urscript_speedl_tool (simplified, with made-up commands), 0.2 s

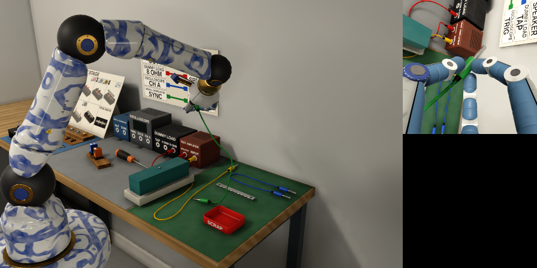R -15 326 1124, -20 58 79, 76 -42 50, 11, tips 0 -15 146, 9 5 145, -13 7 146. Base. Camera 631, 0 35 94, 100 1 0

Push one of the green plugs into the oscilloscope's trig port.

speedl(in_tool([0.182, 0.075, -0.105, -0.30, -0.08, 0.23]), a=5)
rq_move(255)
set_thumb([0.000, 0.000, 0.000])
set_index([0.000, 0.000, 0.000])
set_middle([0.000, 0.000, 0.000])
set_base([0.000, 0.000, 0.00])
